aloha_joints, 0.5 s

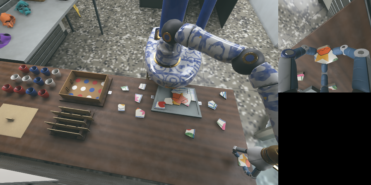R joints -59 80 -52 49 56 70 84, 541 404 39, 1 -1 -100, 42 -91 1, 45, tips 0 -31 134, 27 15 134, -26 15 133. Torso joints 588. Base. Camera 679 -68 753, -52 -8 -85, -15 99 0
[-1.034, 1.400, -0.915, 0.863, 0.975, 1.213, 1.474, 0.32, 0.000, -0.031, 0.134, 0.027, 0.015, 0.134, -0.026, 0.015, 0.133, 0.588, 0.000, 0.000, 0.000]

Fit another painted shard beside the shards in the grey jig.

[-1.042, 1.388, -0.918, 0.875, 0.970, 1.217, 1.474, 0.22, 0.000, -0.022, 0.131, 0.014, 0.008, 0.127, -0.014, 0.008, 0.127, 0.588, -0.007, 0.001, 0.000]
